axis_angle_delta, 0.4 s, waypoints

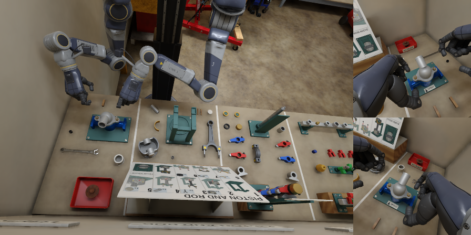R 347 -312 1048, -4 36 -93, 100 9 0, 30, tips 16 16 107, 16 78 108, 7 44 74, -10 40 66, -21 39 60. L 347 -193 1049, -4 -45 -89, -100 8 0, 30, tips 16 -16 107, 16 -78 107, 6 -43 74, -10 -40 66, -21 -39 60. Base. Camera 783 -20 1765, -46 10 -88, -3 99 13

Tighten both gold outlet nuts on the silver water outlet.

done
